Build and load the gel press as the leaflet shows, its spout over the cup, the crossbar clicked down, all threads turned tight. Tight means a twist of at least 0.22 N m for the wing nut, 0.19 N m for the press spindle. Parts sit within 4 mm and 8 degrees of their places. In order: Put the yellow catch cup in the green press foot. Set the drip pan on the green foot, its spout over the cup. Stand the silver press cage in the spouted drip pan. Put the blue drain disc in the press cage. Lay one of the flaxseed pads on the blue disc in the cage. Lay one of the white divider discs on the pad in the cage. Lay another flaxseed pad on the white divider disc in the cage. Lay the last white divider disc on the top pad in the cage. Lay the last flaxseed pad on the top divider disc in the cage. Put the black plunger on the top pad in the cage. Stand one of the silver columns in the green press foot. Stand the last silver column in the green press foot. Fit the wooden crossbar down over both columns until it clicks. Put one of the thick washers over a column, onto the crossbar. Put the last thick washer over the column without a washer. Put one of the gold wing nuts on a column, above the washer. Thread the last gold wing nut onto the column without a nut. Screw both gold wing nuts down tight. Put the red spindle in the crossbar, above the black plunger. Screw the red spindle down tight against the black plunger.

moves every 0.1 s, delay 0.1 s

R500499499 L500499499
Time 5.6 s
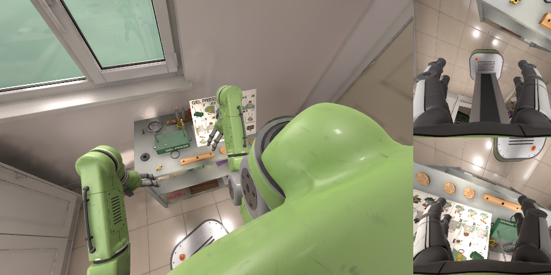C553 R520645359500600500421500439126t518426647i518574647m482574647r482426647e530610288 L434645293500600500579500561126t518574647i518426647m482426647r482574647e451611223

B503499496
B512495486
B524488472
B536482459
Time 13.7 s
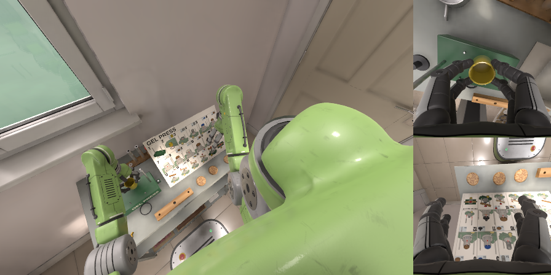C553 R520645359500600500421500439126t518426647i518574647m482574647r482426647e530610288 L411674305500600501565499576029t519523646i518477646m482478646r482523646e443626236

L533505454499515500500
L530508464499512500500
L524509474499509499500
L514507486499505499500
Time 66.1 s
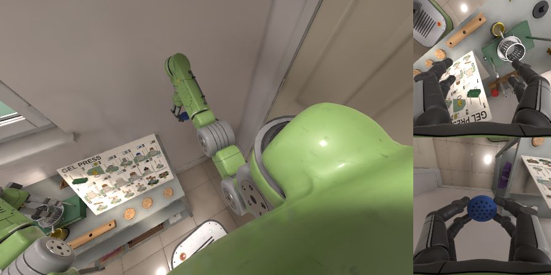C553 R473632385500600500418500442041t519472646i518528646m482528646r482471646e508592320 L346646280500600500400500510107t518562647i518439647m482438647r482562646e409605240

B502510503
B503520506
B505531510
B507540513
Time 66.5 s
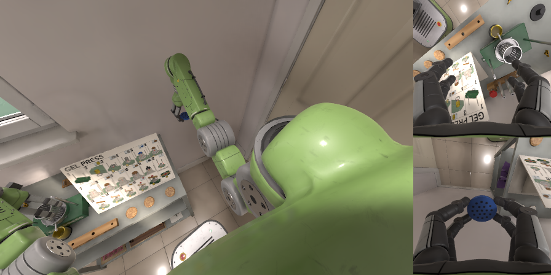C553 R472632385500600500418499442041t519471646i518528646m482528646r482471646e505592318 L345645279500600500400500510107t518562647i518439647m482438647r482562646e407605239

B508548515
B509554517
B509559519
B510563520
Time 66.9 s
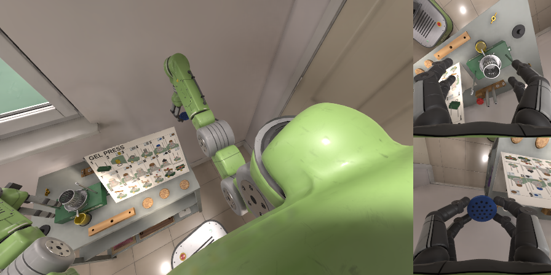C553 R473632385500600500419500442041t519471646i518528646m482528646r482471646e504592318 L346646279500600500400500510107t518562647i518439647m482438647r482562646e406605238

B510565521
B511566521
B510564521
B510562520
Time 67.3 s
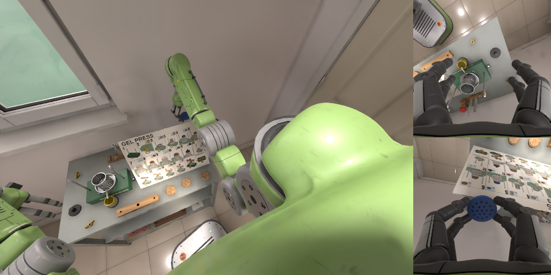C553 R473632385500600500418500442041t519471646i518528646m482528646r482471646e504592318 L346646280500600500400500510107t518562647i518439647m482438647r482562646e406605238

B509558519
B509552516
B507545514
B506537512
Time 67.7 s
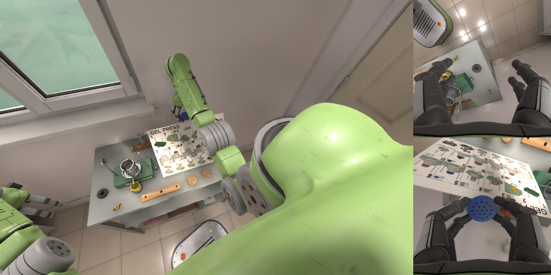C553 R474632386501600500418501442041t519471646i518528646m482528646r482471646e509592320 L347646280500600500400500510107t518562647i518439647m482438647r482562646e411605241

B504528509
B503518506
hold
hold
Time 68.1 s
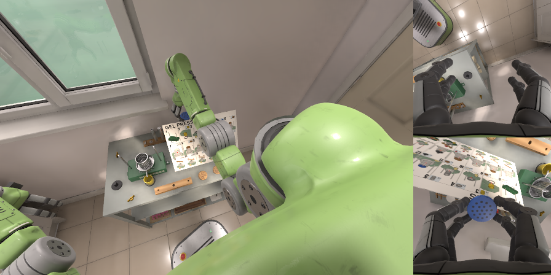C553 R474632386501600500418501442041t519471646i518528646m482528646r482471646e509592321 L347646280500600500400500510107t518562647i518439647m482438647r482562646e411605241

hold
R494501495 B500501500
R480501487e491499496
R466503478e486500493
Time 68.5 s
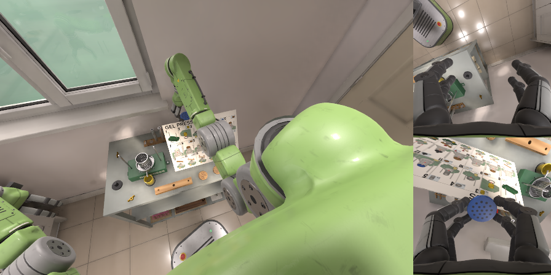C553 R469633383500600500418500442041t519471646i518528646m482528646r482471646e505592318 L346646279500600500400500510107t518562647i518439647m482438647r482562646e408605239

R458503473500501500500e483502491
R455505471e480504490
R456505472500501500500
R456506472500501501500
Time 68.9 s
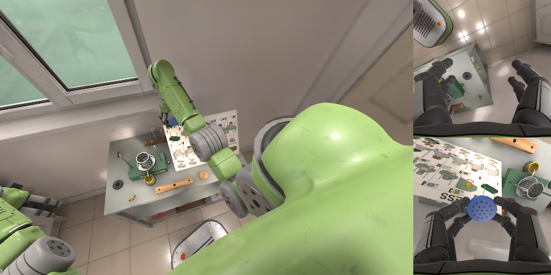C553 R453635373501600500418501443041t519471646i518528646m482528646r482471646e499593315 L346646280500600500400500510107t518562647i518439647m482438647r482562646e410605241

R456506473500501501500
R457509473
R458514473500501501500
R461523475
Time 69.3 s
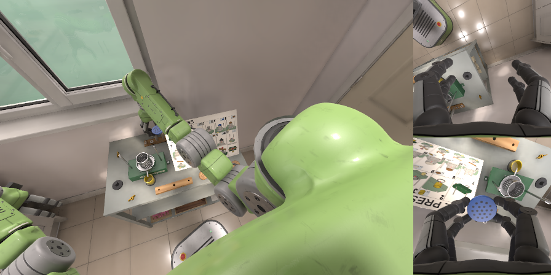C553 R434639362501600500417501444041t519471646i518528646m482528646r482471646e489596312 L346646280500600500400500510107t518562647i518439647m482438647r482562646e409605240

R464531477
R467535479
R469537480500501501500
R473540483
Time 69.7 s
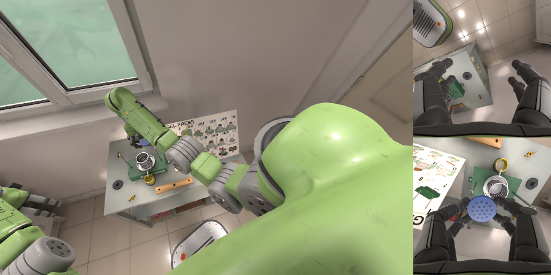C553 R421651354501600500417501445041t519471646i518528646m482528646r482471646e481603309 L346646280500600500400500510107t518562647i518439647m482438647r482562646e410605240

R479542486
R489538492
R497530497
R501517500
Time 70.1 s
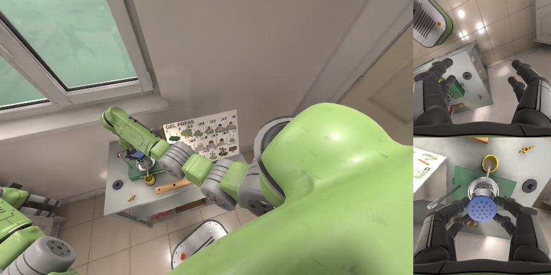C553 R413667349501600500416501445041t519471646i518528646m482528646r482471646e478608308 L346646280500600500400500510107t518562647i518439647m482438647r482562646e410605241

R502506500
hold
hold
hold
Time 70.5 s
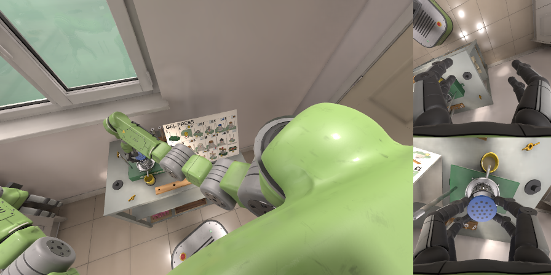C553 R413670349500600500416500445041t519471646i518528646m482528646r482471646e478609307 L346646280500600500400500510107t518562647i518439647m482438647r482562646e409605240

hold
R502499501
hold
R502498501
hold
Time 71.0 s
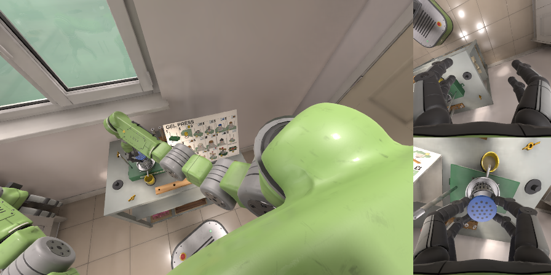C553 R413670349500600500416500445041t519471646i518528646m482528646r482471646e479609308 L346646280500600500400500510107t518562647i518439647m482438647r482562646e410605240

hold
hold
R501503498
R501506497
R501507497
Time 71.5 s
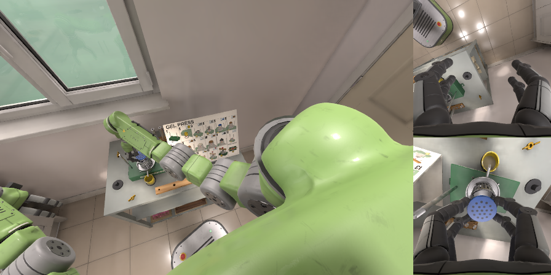C553 R413671349500600500416500445041t519471646i518528646m482528646r482471646e478609307 L346646280500600500400500510107t518562647i518439647m482438647r482562646e409605240

R501505499
R502503500
hold
hold
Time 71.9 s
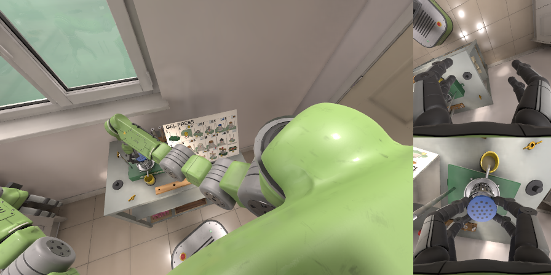C553 R413673349500600500416500445041t519471646i518528646m482528646r482471646e478610307 L346646280500600500400500510107t518562647i518439647m482438647r482562646e410605240

hold
Rt500504500i500494499m500494499r500506499
R501498499t500501500i500499500m500499500r500501500
Rt500499500i500501500m500501500r500499500
R501497500t500499500i500502500m500502500r500499500
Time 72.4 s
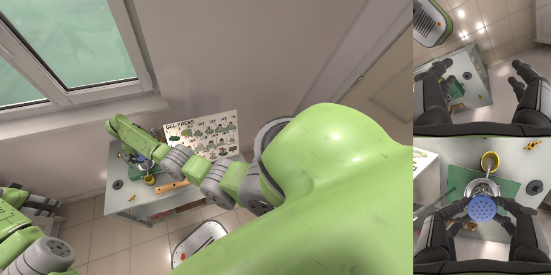C553 R412673349500600500416500445043t519470646i518529647m482529646r482470647e478609307 L346646280500600500400500510107t518562647i518439647m482438647r482562646e409605240

R502498500t500498500i500502500m500502500r500498500
Rt500497500i500502500m500503500r500498500
Rt500496500i500503500m500503500r500497500
Rt500498500i500503500m500503500r500497500
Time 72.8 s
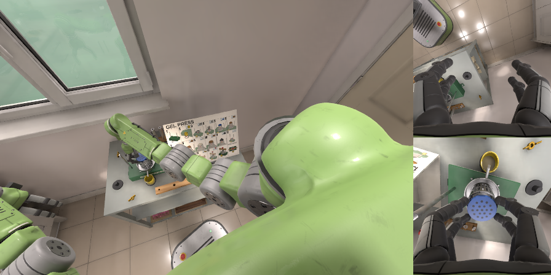C553 R412673349500600500416500445048t519468646i518532647m482532646r482468647e478609307 L346646280500600500400500510107t518562647i518439647m482438647r482562646e410605240

Rt500499500
Rt500499500m500502500
Rt500498500i500502500m500502500r500498500
R502491499t500496500i500504500m500504500r500496500
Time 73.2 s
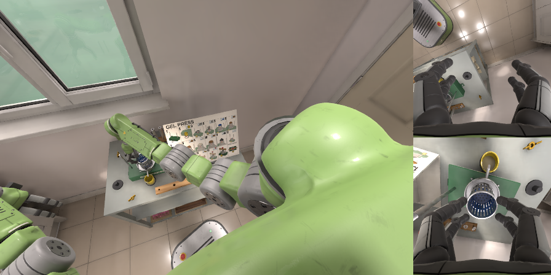C553 R413672349500600500416500445054t519465646i518535646m482535646r482465647e478609307 L346646280500600500400500510107t518562647i518439647m482438647r482562646e410605240

R502480499
R506466500
R513456500
R526458501
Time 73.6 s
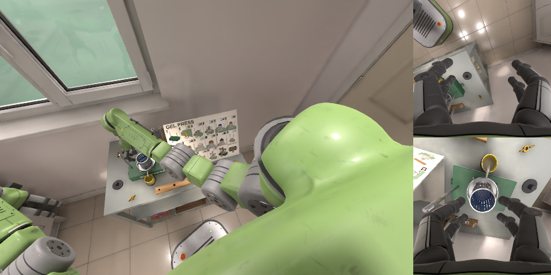C553 R415661349500600500416500445059t519462646i518538646m482537646r482462647e480607307 L346646280500600500400500510107t518562647i518439647m482438647r482562646e410605240

R539468501
R550484501
R554497501
R555510502
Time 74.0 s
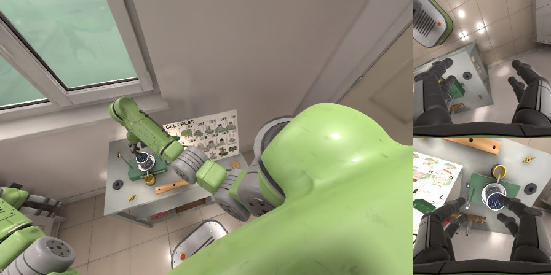C553 R435653350499600501416499445059t519462646i518538646m482538646r482462646e492610304 L346646280500600500400500510107t518562647i518439647m482438647r482562646e409605241

R554517502
R554520502
R553521502
R553522502e532513485
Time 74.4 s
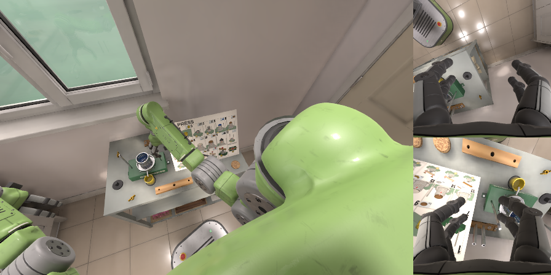C553 R453660350499600500416499445059t519462646i518538646m482538646r482462646e507617298 L346646280500600500400500510107t518562647i518439647m482438647r482562646e409605241

R553522501e531512483
R553521501e529512483
R552522501e526513483
R551521501e523510483
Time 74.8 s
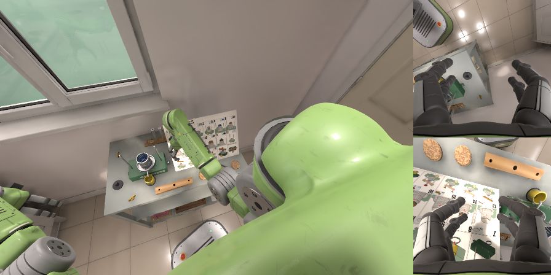C553 R477670351499600500416499445059t519462646i518538646m482538646r482462646e520623291 L346646280500600500400500510107t518562647i518439647m482438647r482562646e409606241

R551521501
R552521502
R551522501
R551522501
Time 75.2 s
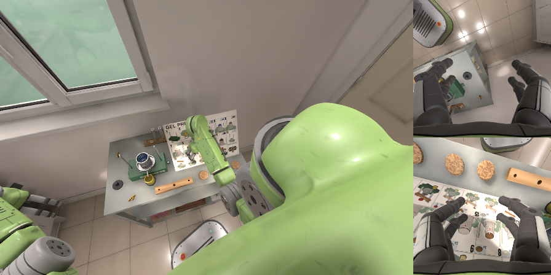C553 R495678352499600500416499445059t519462646i518538646m482538646r482462646e528627283 L346646280500600500400500510107t518562647i518439647m482438647r482562646e409606241

R551521501
R551521502
R551521501
R551521501
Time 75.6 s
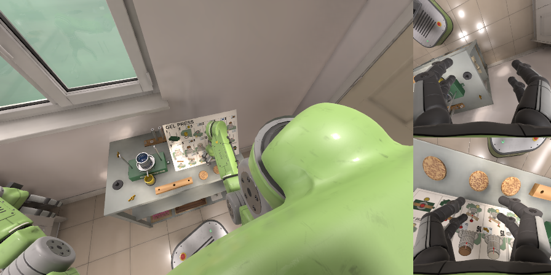C553 R516687353499600500416499445059t519462646i518538646m482538646r482462646e531629278 L346646280500600500400500510107t518562647i518439647m482438647r482562646e409606241

R552521501
R551521501
R550520502
R544517502
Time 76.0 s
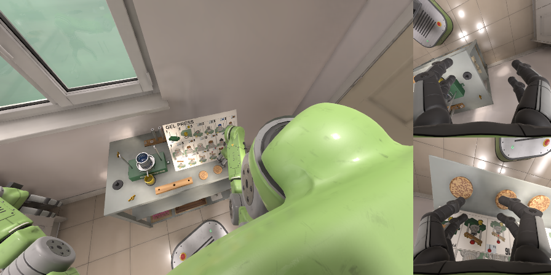C553 R536695354499600500416499445059t519462646i518538646m482538646r482462646e532631277 L346646280500600500400500510107t518562647i518439647m482438647r482562646e409606241

R534514501
R520507501
R508503499
hold
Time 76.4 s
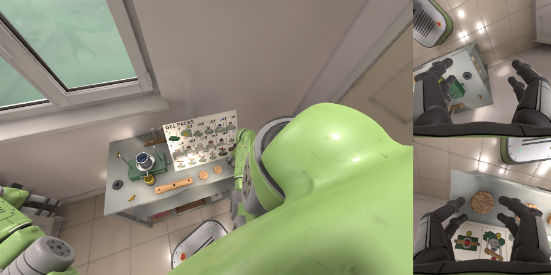C553 R546700354499600500416499445059t519462646i518538646m482538646r482462646e533632278 L346646280500600500400500510107t518562647i518439647m482438647r482562646e409606241

hold
R500499500
hold
hold
R500500500
